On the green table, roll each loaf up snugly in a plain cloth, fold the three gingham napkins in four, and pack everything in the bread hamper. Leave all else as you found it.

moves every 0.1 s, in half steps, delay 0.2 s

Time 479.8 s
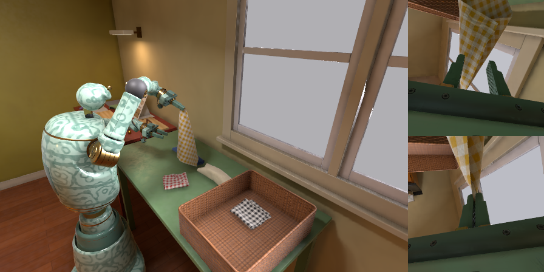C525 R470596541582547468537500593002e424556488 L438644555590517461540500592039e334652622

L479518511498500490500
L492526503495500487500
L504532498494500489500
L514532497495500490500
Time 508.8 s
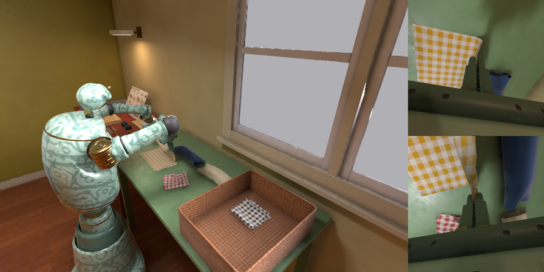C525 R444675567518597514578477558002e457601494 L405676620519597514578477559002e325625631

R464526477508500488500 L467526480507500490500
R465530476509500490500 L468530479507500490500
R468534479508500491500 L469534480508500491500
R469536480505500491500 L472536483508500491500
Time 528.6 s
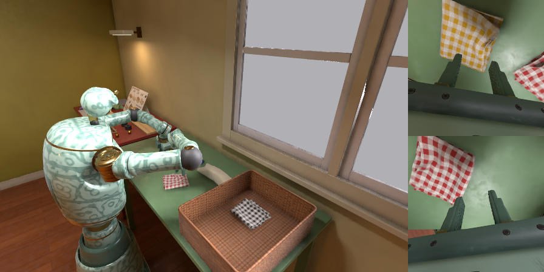C525 R464675502504600503577499436042e484609433 L430680559484596524557529423048e383622593

R473502541501508501500 L475478548497468489504e446494532
R473504541501508501500 L477480546498468487500
R472506539501506501500 L477482546498468487504
R473506541501506501500 L478482548497468489500
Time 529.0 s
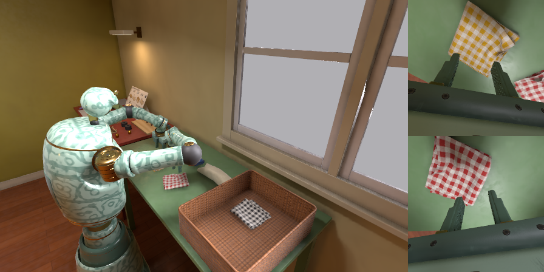C525 R458675511502600503574500432042e484611443 L425676569488597519575522438056e372619600

R473506541501508501500 L479482546497470489504
R472508539500508503500 L481484548497468489500
R473508538501506501500 L481486548497468489504
R475506539501506501500 L482490546497468489500
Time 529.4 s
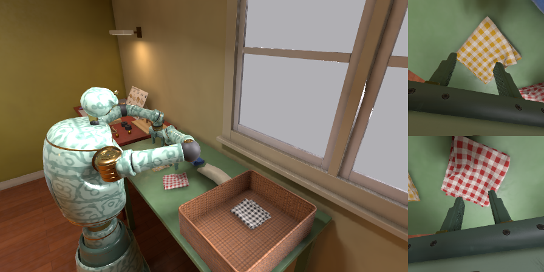C525 R453677520501600503570502429042e482613453 L420672580493599514590513457064e360618605

R473508538501506501503 L484490545498468490506
R473510538501506501500 L485492546498468490500
R473510541501506501500 L485492546498468490505
R473512541501506501500 L486492547498468493500
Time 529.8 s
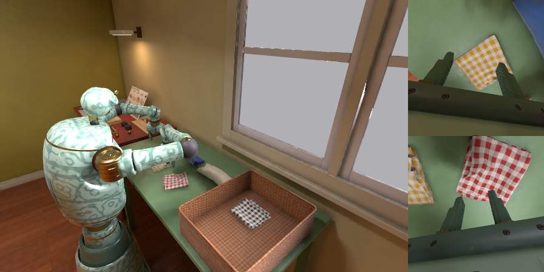C525 R447679528500600503566503425045e479615462 L417670590498599510598504481074e349618608

R472514539501506501500 L488492549498468493505
R473516538501504501500 L491492549498466493500
R475518539501504501500 L491492549498466490506
R475520539501506501500 L492492550498468490500
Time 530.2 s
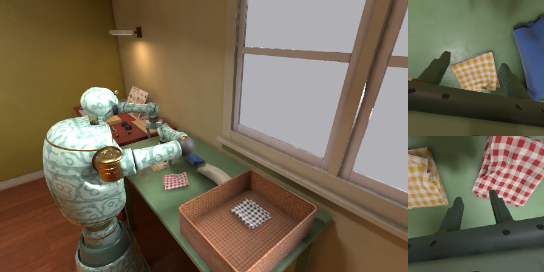C525 R441682537498600504563504422045e475618472 L414668600502600508600498505084e341617609

R472520539 L494494548498468493505
R472522539500504500500 L496496548498468493500
R473522538500506500500 L498496550498466490505
R473522538503506500500 L498496550498466490500
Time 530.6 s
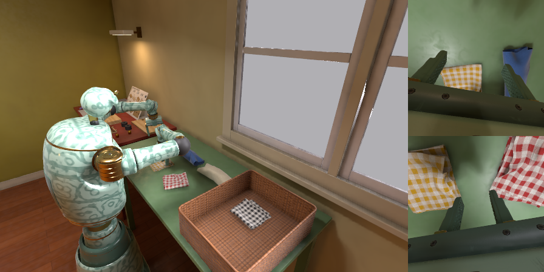C525 R435686546497600504560505420045e469622480 L412667611506600507595492530095e337618609

R473524538503506500500 L499496548498468493503
R480518531501504501500 L500498538500476494500
R487512520 L501498525498484496500
R492506509 L499498513500492497500
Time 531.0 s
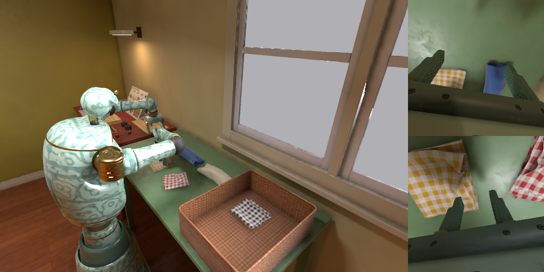C525 R429691555497600504556505418045e462626488 L412666622510599507584487553103e335618610

hold
hold
hold
R501508501500502500500
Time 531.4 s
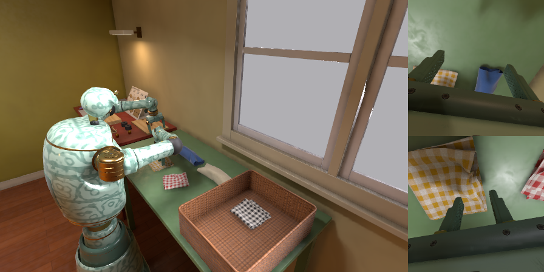C525 R428693557497600504556505417045e460627490 L412666626512599508579486559103e334618610

R502518504
R500528506
R499534507
R500528506
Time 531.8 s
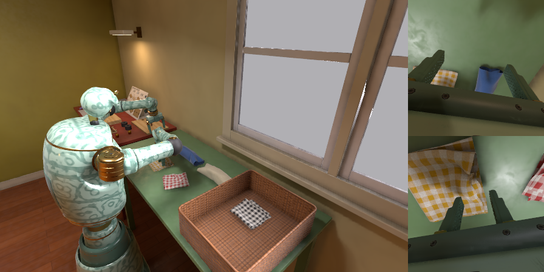C525 R428695558497600504555505417045e459628491 L412666626512599508579486559103e334618610

R500518503
R501508501
hold
hold
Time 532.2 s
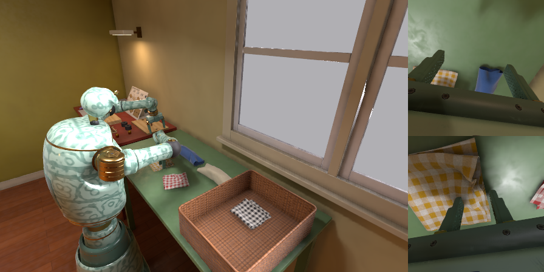C525 R428701559497600504555505417045e457632492 L412666626512599508579486559103e334618610

R499500499
R499508499
R499514499
R500514500
R500510500
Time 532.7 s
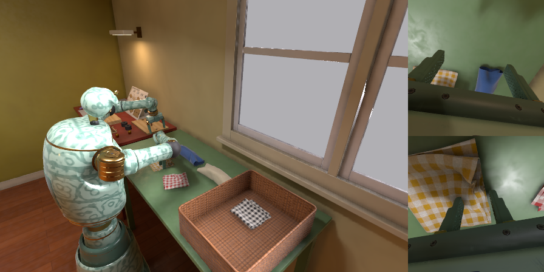C525 R428702559497600504555505417045e457633492 L412666626512599508579486559103e334618610

hold
R500508500
hold
R500506500
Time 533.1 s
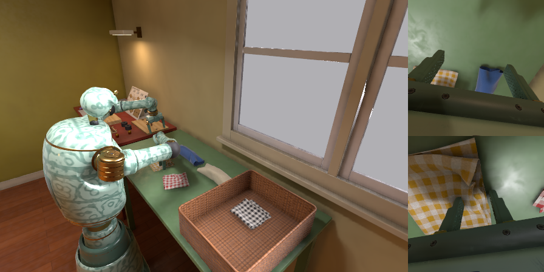C525 R428703559497600504555505417045e456633492 L412666626512599508579486559103e334618610

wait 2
R499506501503500500493
R496506504
R495506506501500501490
R493506507501500501490
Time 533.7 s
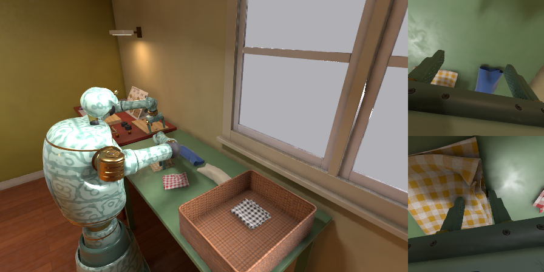C525 R428703559497600504555505417039e457633492 L412666626512599508580486559103e334618610

R495506506501500501492
R495506506
R495506506500500500491
R495506506
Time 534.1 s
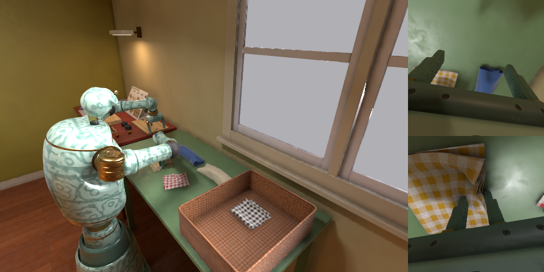C525 R427703561496600505555506417021e456634492 L412666626512599508579486559103e334618610

R496506504500500500495
R495506506
R496506507503500500495
R496506507
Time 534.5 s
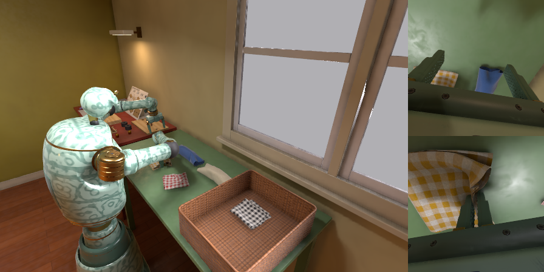C525 R426703562496600506555507417007e455634493 L412666626512599508579486559103e334618610

hold
hold
R499506501
hold
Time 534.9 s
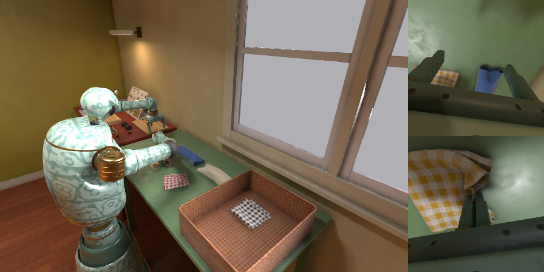C525 R425703563496600507555508417003e454634494 L412666626512599508579486559103e334618610

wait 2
R499490501
R499480501501500501500
R497466506503500503500
R495456509503500503500
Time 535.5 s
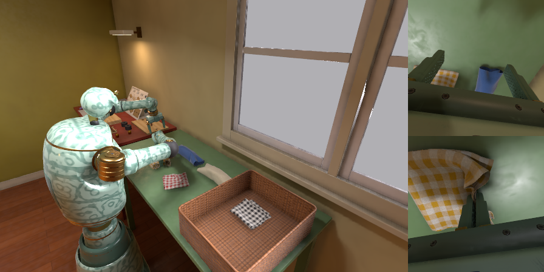C525 R425702564496600507555508417003e454633494 L412666626512599508579486559103e334618610

R493450510503500503500
R493452510504500504500
R495452509504500504500
R493452507504500504500
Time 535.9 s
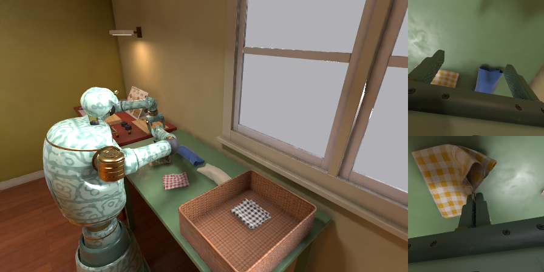C525 R424693566494599509555511417003e455629494 L412666626512599508579486559103e334618610

R495462506
R496476504503500503500
R497486503
hold
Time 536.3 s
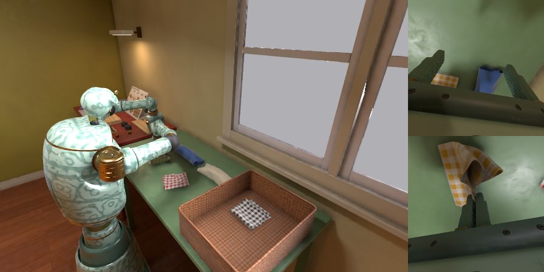C525 R423684567492599512555515417003e456624494 L412666626512599508579486559103e334618610

hold
hold
hold
hold
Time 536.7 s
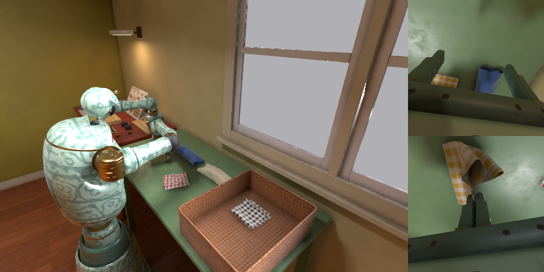C525 R423683567491599513554516418003e456624494 L412666626512599508579486559103e334618610

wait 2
R500480500500496497500
R501456499498492496500
R501436499498490496500
R504426501498488493500
R507420501497482492500
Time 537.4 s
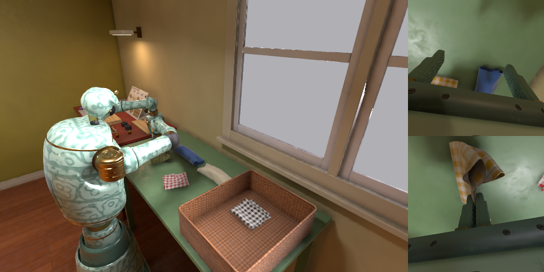C525 R423678567492599512557514419003e456620494 L412666626512599508579486559103e334618610

R510420498497478492500
R519424488500478492500
R530430476500476492500
R541438467498476493500
